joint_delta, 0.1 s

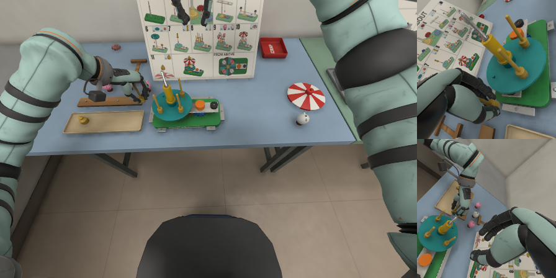R joints 104 28 -33 71 121 -112 25, 575 38 285, 0 0 -100, 27 96 0, 26, tips 13 20 105, 20 59 106, 6 59 106. L joints 50 58 -14 114 99 -98 36, 543 221 87, 0 1 -100, -76 65 1, 9, tips 13 -28 105, 20 -50 105, 5 -49 105. Torso joints 134. Base. Head 1 46. Camera 214 3 439, 47 1 -88, 2 -100 0

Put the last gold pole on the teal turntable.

R500500500502500500501501t500499500i500500500m500500500 L583446451434525489439491t500488496i499505499m500506498 B500500500
